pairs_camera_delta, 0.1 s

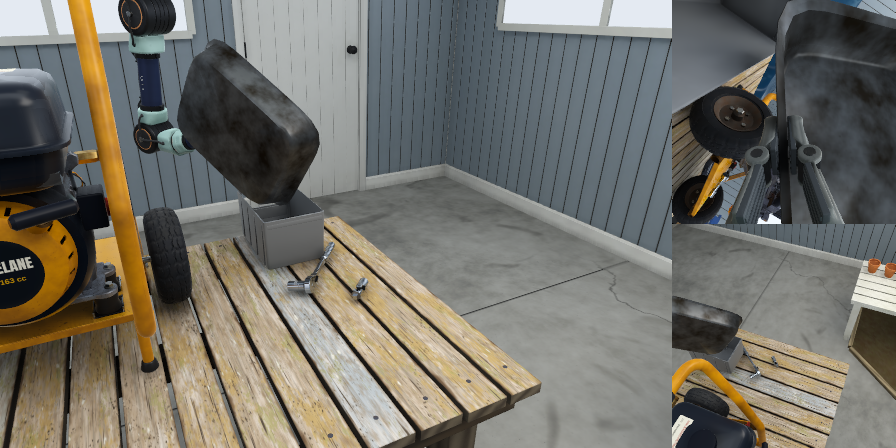R -243 -124 1188, 24 59 -77, 57 -73 -38, 6. Base. Camera 563, -1 -91 -41

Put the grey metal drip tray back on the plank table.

position x=-4 y=-1 z=-7 rotation rx=+5.0 ry=+2.0 rz=-3.5 grip=-6
